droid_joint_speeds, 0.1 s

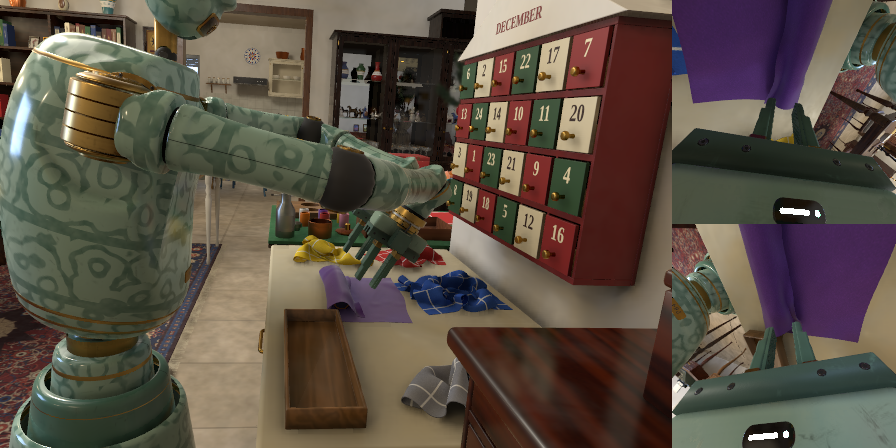R joints 92 6 -88 59 149 -129 9, 518 -33 820, -50 -2 -87, 87 3 -50, 24. L joints 100 25 -102 73 152 -118 -4, 518 156 821, -50 0 -87, -87 1 50, 24. Torso joints 224. Base. Camera 342 -908 1118, 12 97 -21, 99 -11 6

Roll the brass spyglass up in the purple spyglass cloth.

[0.07, 0.51, 0.08, 1.01, -0.49, 0.34, 0.18, 0.78, 0.11, 0.34, 0.10, 0.72, -0.54, 0.39, 0.18, 0.78, 0.000, 0.000, 0.000, 0.00]
